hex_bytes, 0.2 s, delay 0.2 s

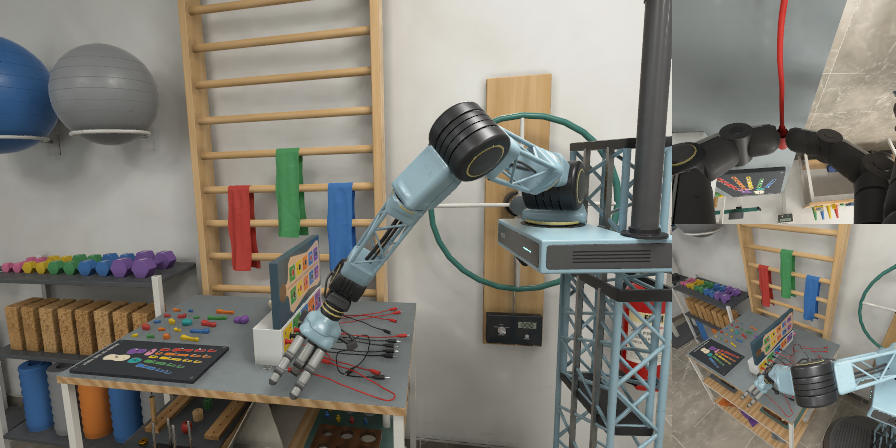R -122 541 1044, -52 85 2, -21 -11 -97, 4, tips 0 -16 158, 30 106 171, 0 12 160, -30 103 172. Camera 1394, -1 15 99, 100 4 0

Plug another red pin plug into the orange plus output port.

7E983958A800800800FFF8008008008007EB80C8007F18008007F180F
